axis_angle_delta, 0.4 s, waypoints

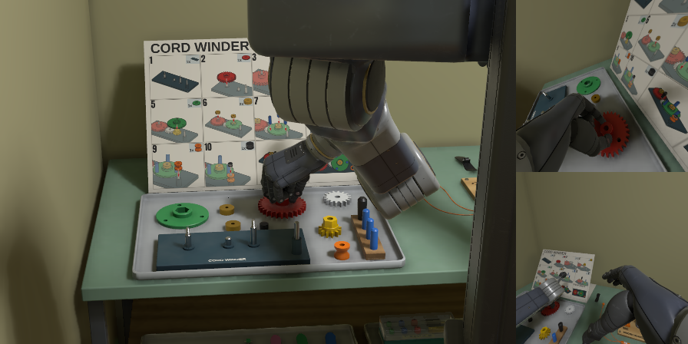R 567 -13 1089, 16 68 -72, 92 15 35, 96, tips 15 -12 123, 21 106 124, 4 106 125, -13 107 122, -28 104 102. L 637 327 830, 32 11 -94, 27 -96 -2, 10, tips 15 -28 124, 16 -62 125, 6 -44 70, -10 -40 62, -21 -40 56. Base. Camera -781 150 1499, 91 14 -40, 15 -99 -1

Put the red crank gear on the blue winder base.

right position: 0.0 0.0 0.0
left position: -0.2 0.2 1.4; gripper: 0.0; thumb: 0.1 -1.5 -0.3; index: 0.2 1.3 -0.4; middle: 0.0 0.0 -0.4; ring: 0.0 -0.1 -0.4; little: 0.0 0.0 -0.2
base: 0.0 0.0 0.0
